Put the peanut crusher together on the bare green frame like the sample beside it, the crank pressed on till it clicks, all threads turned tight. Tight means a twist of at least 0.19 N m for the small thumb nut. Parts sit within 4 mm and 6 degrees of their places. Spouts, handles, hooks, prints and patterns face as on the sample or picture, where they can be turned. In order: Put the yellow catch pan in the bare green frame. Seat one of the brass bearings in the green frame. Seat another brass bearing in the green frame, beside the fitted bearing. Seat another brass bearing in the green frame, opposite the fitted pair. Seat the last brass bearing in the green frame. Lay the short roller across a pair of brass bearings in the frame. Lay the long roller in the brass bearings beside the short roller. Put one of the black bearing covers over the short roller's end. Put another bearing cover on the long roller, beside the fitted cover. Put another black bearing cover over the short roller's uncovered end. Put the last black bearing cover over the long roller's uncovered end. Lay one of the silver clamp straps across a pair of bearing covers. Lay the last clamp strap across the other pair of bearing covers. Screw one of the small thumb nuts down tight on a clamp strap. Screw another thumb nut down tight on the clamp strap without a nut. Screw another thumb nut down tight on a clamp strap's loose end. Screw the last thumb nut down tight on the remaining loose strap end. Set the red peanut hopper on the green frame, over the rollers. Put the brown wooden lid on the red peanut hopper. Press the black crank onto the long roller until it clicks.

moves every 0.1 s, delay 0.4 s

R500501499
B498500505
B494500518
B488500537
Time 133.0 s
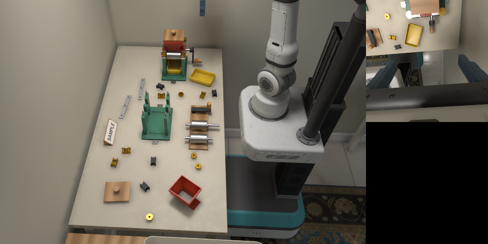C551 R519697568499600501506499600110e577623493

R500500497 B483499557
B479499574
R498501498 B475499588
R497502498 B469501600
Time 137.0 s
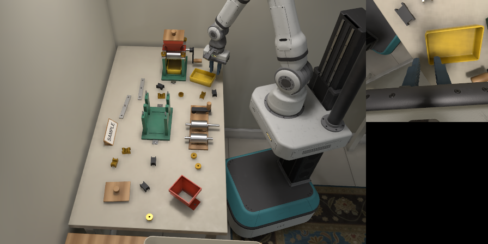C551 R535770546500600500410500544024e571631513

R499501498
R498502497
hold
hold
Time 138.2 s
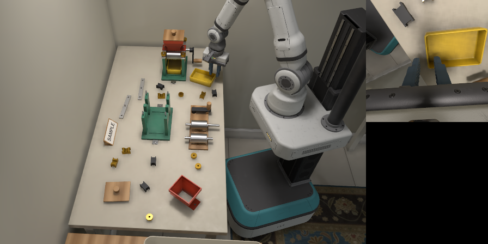C551 R535775546500600500409500542024e567634516

hold
hold
R499501499501500500476
hold
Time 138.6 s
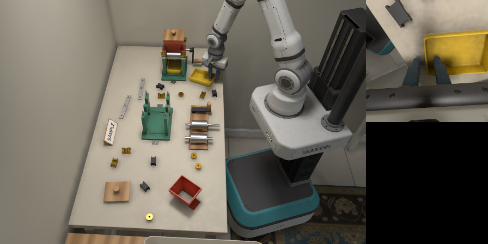C551 R535780546501600500409501541024e563637519

hold
R500501498500500500500
hold
hold
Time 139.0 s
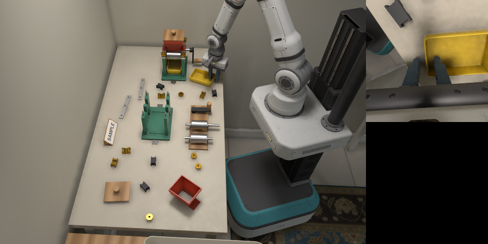C551 R535780546500600500409500541023e563637519

hold
hold
hold
hold
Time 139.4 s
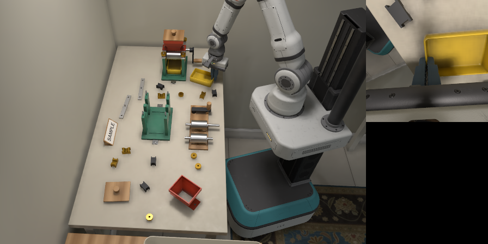C551 R535780546500600500409500541002e563637519

R499493499500501500500
R499484499500503500500
R499470498500506500500
R498457497500510500500
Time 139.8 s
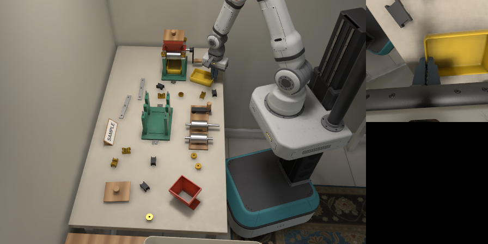C551 R535780546500600500409500541002e563637519

R496446495500513499500
R493441492500515499500
R488440486500515500500
R484443479500515500500
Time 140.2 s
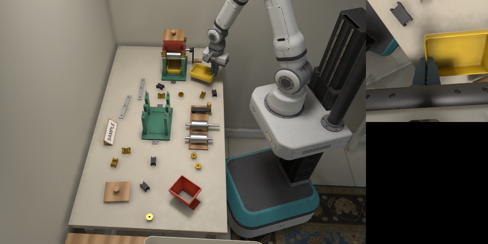C551 R535768546500600500413500549002e572631511

R477449471500515500500
R470457464500515499500
R465468458500515499500
R462477453500516500500
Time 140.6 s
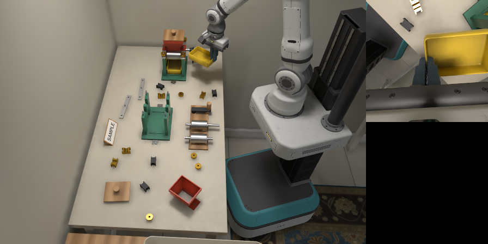C551 R530739539500600500428500569002e588623496

R459486450500516500500
R458492449500515500500
R457499448500515500500
R457504448499515501500
